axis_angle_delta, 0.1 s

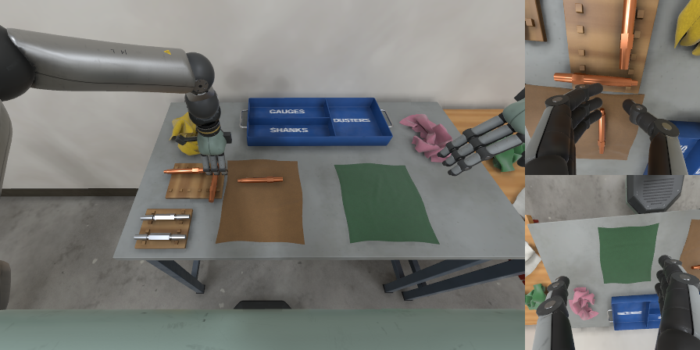R 405 -446 288, 0 0 -100, 0 100 0, 126, tips 0 -75 145, 23 74 147, 0 74 147, -23 74 147. L 565 136 73, 0 -1 -100, 100 0 0, 29, tips 0 24 145, 23 -23 147, 0 -23 146, -23 -23 146. Base. Head 0 54. Camera 127 -2 628, 58 0 -81, 0 -100 0

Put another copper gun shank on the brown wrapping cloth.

right position: 0.0 0.0 0.0; rotation: -0.98 0.16 -0.11 0.1
left position: 0.3 4.3 -0.7; rotation: 0.10 0.12 0.99 0.8; gripper: 2.9; thumb: 0.0 0.1 0.0; index: 0.0 0.0 0.0; middle: 0.0 0.0 0.0; ring: 0.0 0.0 0.0
base: 0.0 0.0 0.0
head: -0.1 0.0
